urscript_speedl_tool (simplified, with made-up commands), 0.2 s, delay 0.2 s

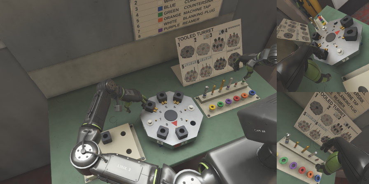R 442 728 669, 0 100 0, -35 0 94, 48, tips 15 15 124, 24 78 125, 6 78 125, -10 40 66, -22 39 59. L -86 790 532, 0 100 0, -94 0 -34, 60, tips 15 -9 124, 24 -84 125, 6 -84 125, -10 -40 66, -21 -39 59. Base. Camera 929, -7 78 63, 100 10 0

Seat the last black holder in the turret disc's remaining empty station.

right: speedl(in_tool([0.000, 0.000, 0.000, 0.00, 0.00, 0.00]), a=5)
right: rq_move(127)
right: set_thumb([0.000, 0.000, 0.000])
right: set_index([0.000, 0.000, 0.000])
right: set_middle([0.000, 0.000, 0.000])
right: set_ring([0.000, 0.000, 0.000])
right: set_little([0.000, 0.000, 0.000])
left: speedl(in_tool([0.066, 0.226, 0.009, 0.00, 0.00, 0.00]), a=5)
left: rq_move(97)
left: set_thumb([0.000, 0.000, 0.000])
left: set_index([0.000, 0.000, 0.000])
left: set_middle([0.000, 0.000, 0.000])
left: set_ring([0.000, 0.000, 0.000])
left: set_little([0.000, 0.000, 0.000])
set_base([0.000, 0.000, 0.00])
